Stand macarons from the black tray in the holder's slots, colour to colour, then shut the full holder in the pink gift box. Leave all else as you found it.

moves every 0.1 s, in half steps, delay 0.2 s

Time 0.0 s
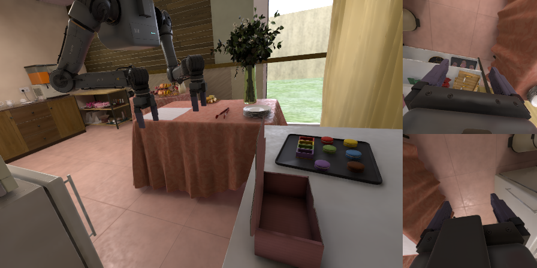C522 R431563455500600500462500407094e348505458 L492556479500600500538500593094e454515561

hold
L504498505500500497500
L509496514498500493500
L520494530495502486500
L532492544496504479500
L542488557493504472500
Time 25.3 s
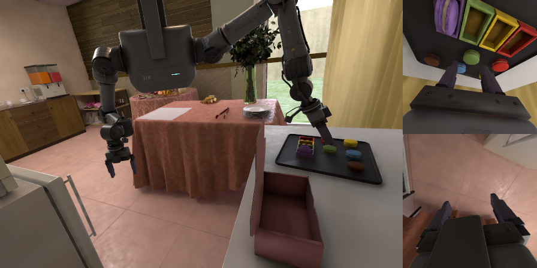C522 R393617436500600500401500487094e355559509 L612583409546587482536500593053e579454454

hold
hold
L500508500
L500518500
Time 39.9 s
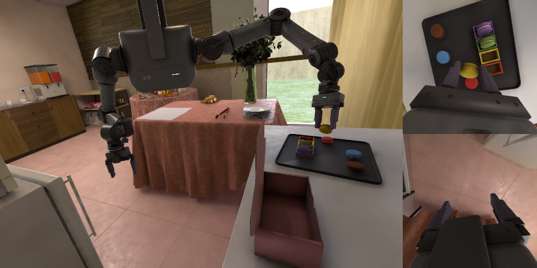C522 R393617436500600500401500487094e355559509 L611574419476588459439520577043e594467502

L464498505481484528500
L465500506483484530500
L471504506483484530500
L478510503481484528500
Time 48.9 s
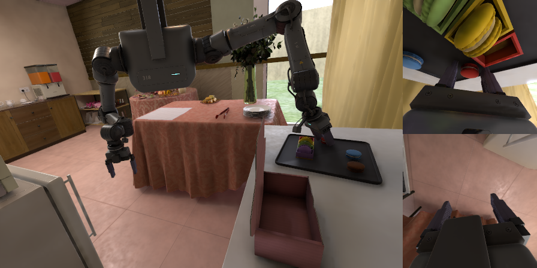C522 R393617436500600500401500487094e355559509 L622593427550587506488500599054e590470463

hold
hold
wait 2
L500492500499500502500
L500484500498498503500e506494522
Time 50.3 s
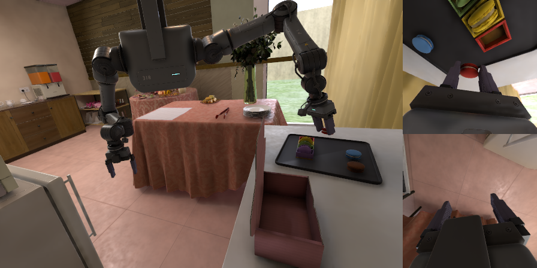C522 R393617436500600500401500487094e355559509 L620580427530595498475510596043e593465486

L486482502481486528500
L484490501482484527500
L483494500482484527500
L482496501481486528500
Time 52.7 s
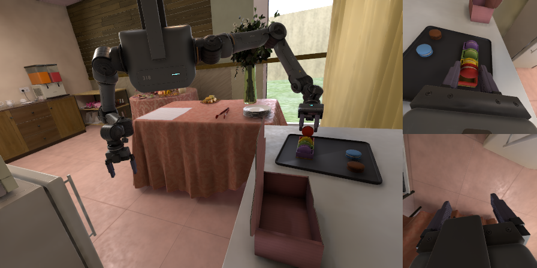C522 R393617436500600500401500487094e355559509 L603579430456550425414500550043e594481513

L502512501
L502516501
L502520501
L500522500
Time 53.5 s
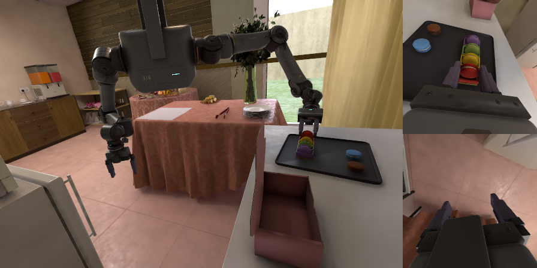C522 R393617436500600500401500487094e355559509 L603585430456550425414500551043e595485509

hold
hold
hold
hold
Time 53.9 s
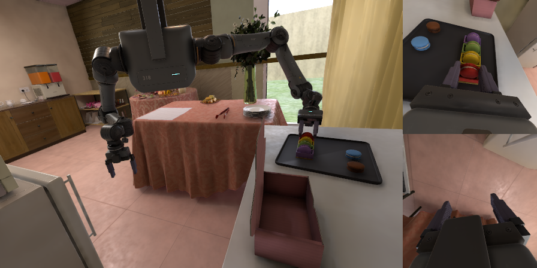C522 R393617436500600500401500487094e355559509 L603586430456550425414500551047e595486509

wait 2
L502494504
L505488506
L501480498500500503500
L492476484502502507481
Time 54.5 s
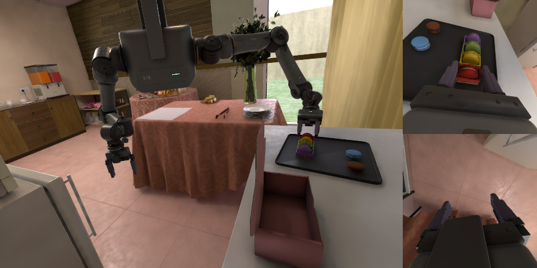C522 R393617436500600500401500487094e355559509 L604585431456550425414500550053e595485510

L480476457504502511500
L468478433505502514500
L458480419508504513500
L455484414510504513500
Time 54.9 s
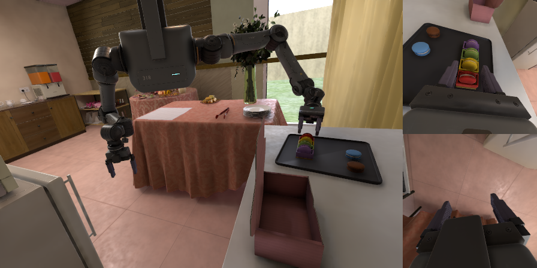C522 R394617436500600500401500487094e355559509 L601580424453549427414494551042e595484509

L454486411511502508500
L453486410512502504500
L454486411513502502500
L456488412516502499500
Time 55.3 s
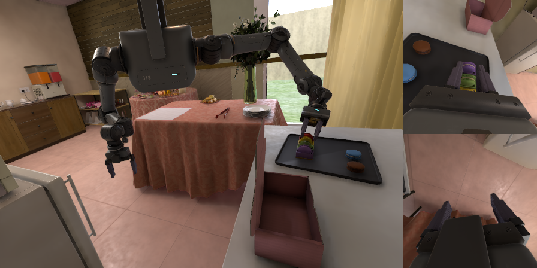C522 R393617436500600500401500487094e355559509 L589576402447551433417482552034e596488503

L456488412516502495500
L456490412516502492500
L456492412518500489500
L455492414521500486500e492530414
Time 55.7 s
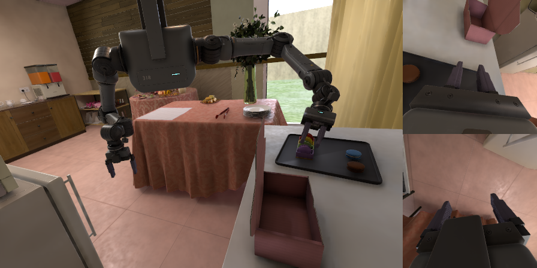C522 R393617436500600500401500487094e355559509 L580574382447560440417478551034e597496492

L456494415523498482500e486522402
L456494415523496480500
L458498419525496476500
L460496420525496474500
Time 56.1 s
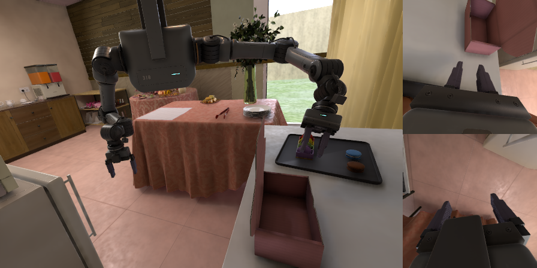C522 R394617436500600500401500487094e355559509 L570572363456575450414481547034e594502471

L464496425523494472500
L468498433524494471500
L472498441523494472500
L474496451518494476500
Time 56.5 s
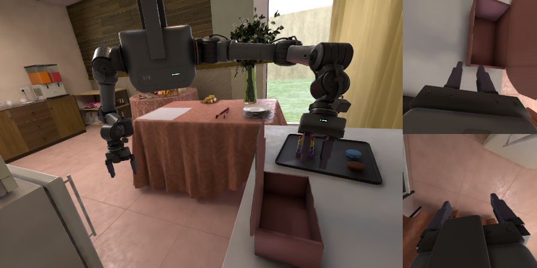C522 R393617436500600500401500487094e355559509 L563571348472588462410489541034e582501445

L484498465513494482500
L491500478508496489500
L496502492505498494500
L498500499
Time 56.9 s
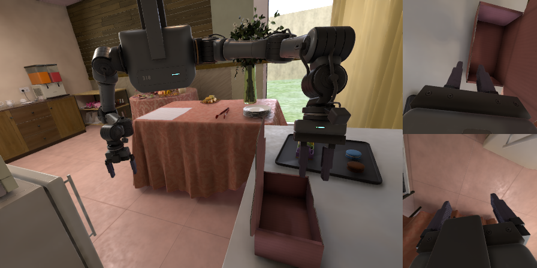C522 R393617436500600500401500487094e355559509 L557571338489596474407499537034e569497429

hold
hold
L500510500
L502522501
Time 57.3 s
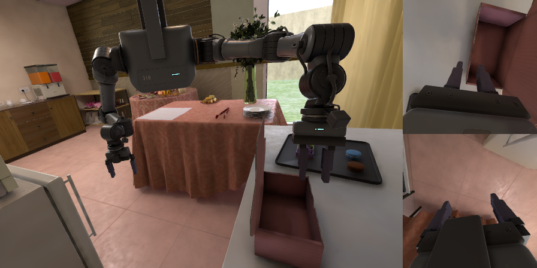C522 R393617436500600500401500487094e355559509 L557571338490596475407500536034e568496428

L502534501
L502544501
L500548500
L500546500
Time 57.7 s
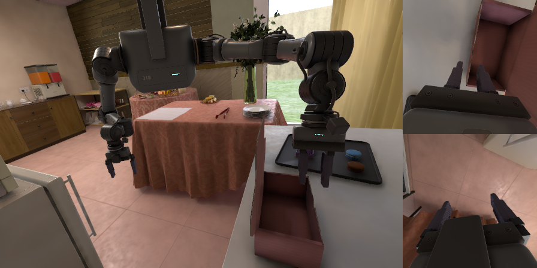C522 R393617436500600500401500487094e355559509 L558578338490596475407500536034e567500428

L500534500
L500522500
L500510500
hold
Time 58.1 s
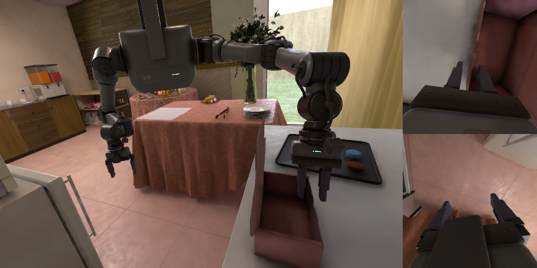C522 R393617436500600500401500487094e355559509 L558585338490596475407500537034e566503428

hold
L501500498500502500466
hold
L500498500
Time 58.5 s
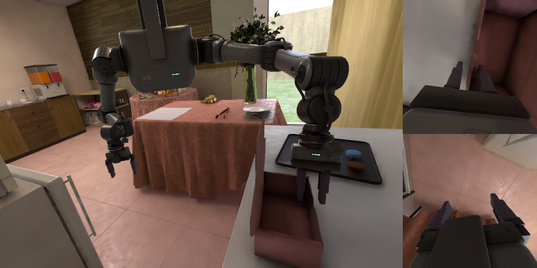C522 R393617436500600500401500487094e355559509 L558586338490596475407500537034e566504428

hold
hold
hold
hold
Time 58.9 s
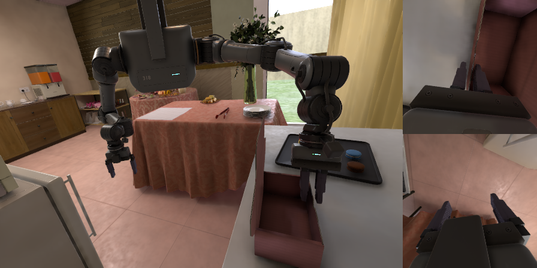C522 R393617436500600500401500487094e355559509 L558586338490596475407500537006e566503428

hold
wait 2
L500498503500496500500
L498494506500494500500
L498492513500486500500
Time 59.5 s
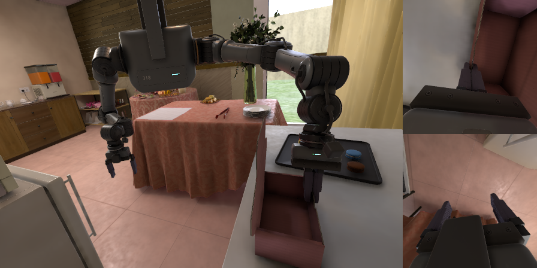C522 R393617436500600500401500487094e355559509 L558585339490596474406500535006e566503428

L497492520500478500500
L496496529500472500500
L493496532499466502500
L492498534499464502500
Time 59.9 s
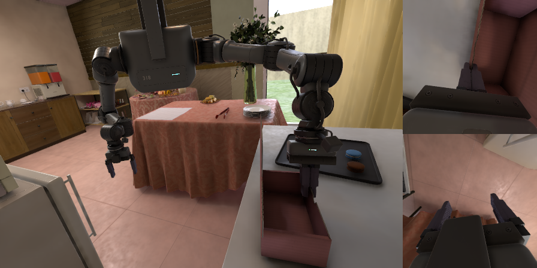C522 R393617436500600500401500487094e355559509 L557584343495596473402500521006e571504433

L490500533500464500500
L489500532500462500500
L487500530502462501500
L488500529502464501500
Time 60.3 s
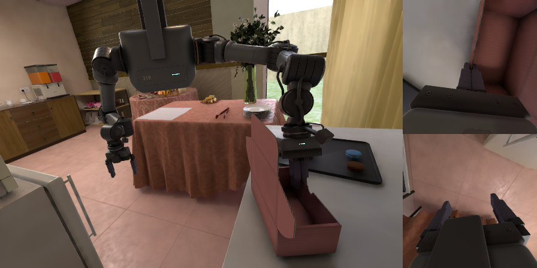C522 R393617436500600500401500487094e355559509 L555584350502596472400500493006e576506438

L487500528500464500500
L484500528500462500500e502496501
L482500527500462500500e499484494
L483498522500462500500e495474486
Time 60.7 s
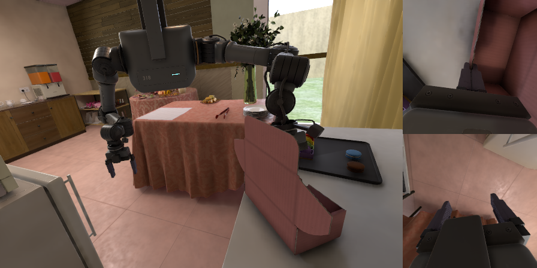C522 R393617436500600500401500487094e355559509 L552584357510596474406500465006e577507439

L482500521502462501500e492470481
L482500521502464501500e488470479
L483500520500464500500e487474480
L481500518500462500500e484472478
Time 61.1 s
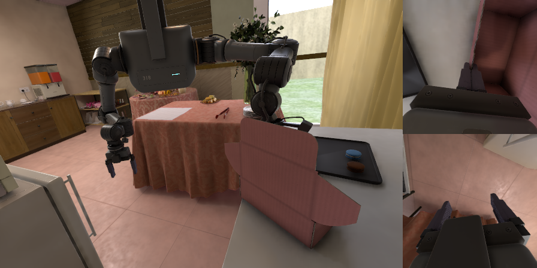C522 R393617436500600500401500487094e355559509 L548584362517596479422500437006e575501436

L481500516500462500500e479474474
L482498514500462500500e476470472
Re500500500 L480498513500462500500e475468474
L482500511500462500500e473468472
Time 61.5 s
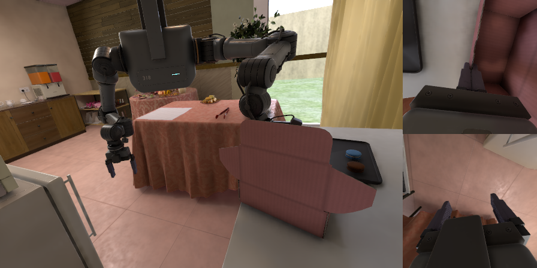C522 R393617436500600500401500487094e355559509 L544584365522596484441500419006e571494431

L481500508500464500500e472472471
L482500507500464500500e469476474
Re503498502 L482498507500462500500e466470475
L484500505500462500500e462468474
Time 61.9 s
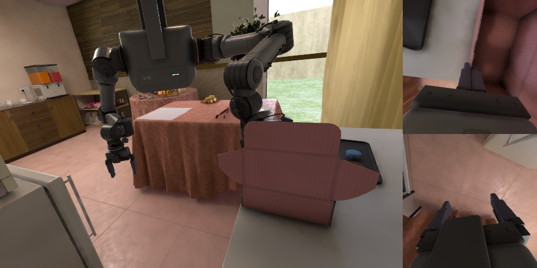C522 R393617436500600500401500487094e356559509 L539584368526596492470500405006e565488425

Re496502499 L483500502500462500500e462474477
L484498501500462500500e464480478
L486498499500464500500e469488482
L487500500500464500500e472492484
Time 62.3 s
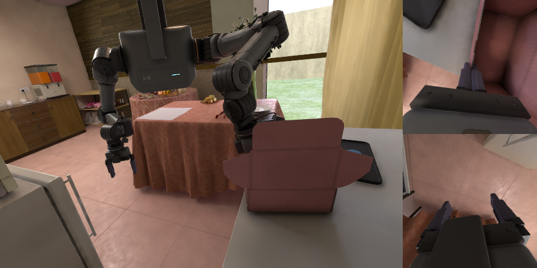C522 R393617436500600500401500487094e355559509 L536584368528596499495500400006e556482420

L488500499500464500500e469488484
L488500496500464500500e471492486
L489500494500462500500e472498487
L492500494500462500500e478504489
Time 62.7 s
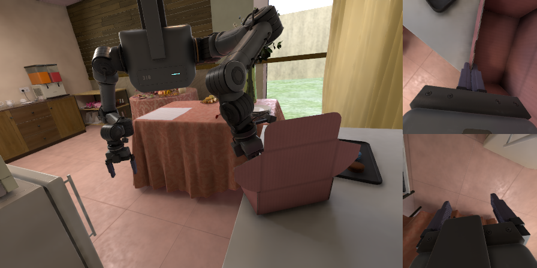C522 R393617436500600500401500487094e355559509 L533584368526596508527500404006e550481416

L494500495498464499500e476498489
L495500494498464499500e477498490
L496498492500464500500
L498500493500464500500
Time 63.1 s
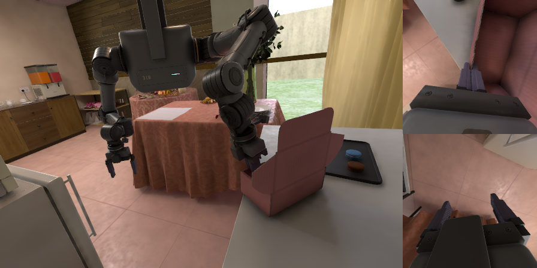C522 R393617436500600500401500487094e355559509 L532584367524596514550500414006e545481414

L500502493500466500500
L499504494500472500500
L499508494500480500500e486506495
L500508497500490500500e488500496
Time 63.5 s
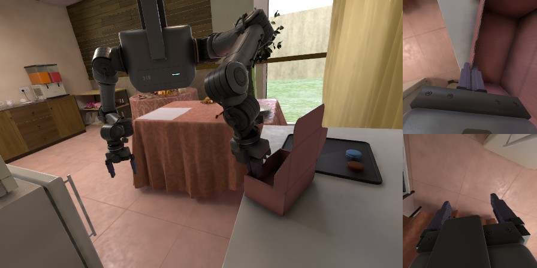C522 R394617436500600500401500487094e355559509 L532585365519596520572500430006e542484412

L501506498500496500520e494498498
Le498498499
Re500500500
hold
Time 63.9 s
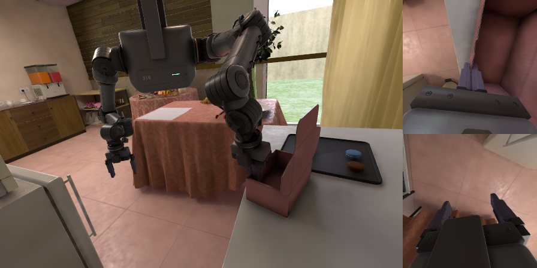C522 R393617436500600500401500487094e356559509 L532586365519596521574500433006e540484412

hold
hold
hold
hold
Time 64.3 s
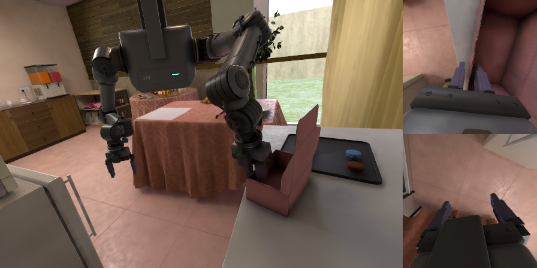C522 R393617436500600500401500487094e355559509 L532586365518596520574500433026e541484412

L500492500
L500480500
L503464502
L511454508500500500540e519462512
L526452519500500500540e530448520
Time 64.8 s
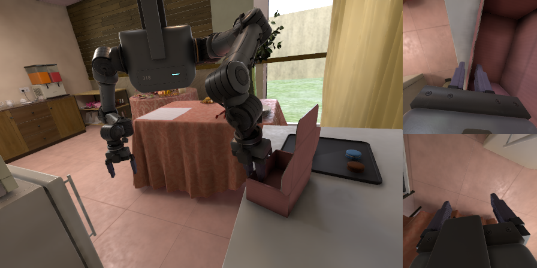C522 R393617436500600500401500487094e355559509 L532581365518596520574500433026e542481412

L539458534499498502540e546448529
L554472548499496502540
L568484559498496503539
L575494564495496504500
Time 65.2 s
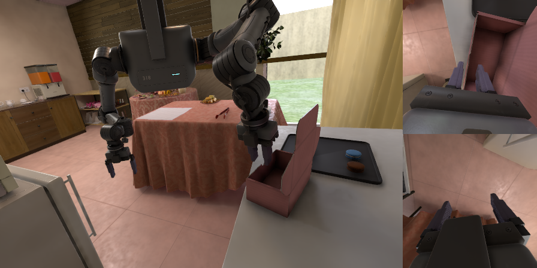C522 R393617436500600500401500487094e355559509 L540572372518596520575500434045e552471419

L576500562495496504500
L575508564494494505500
L575512564494494505500
L576514562494492505500
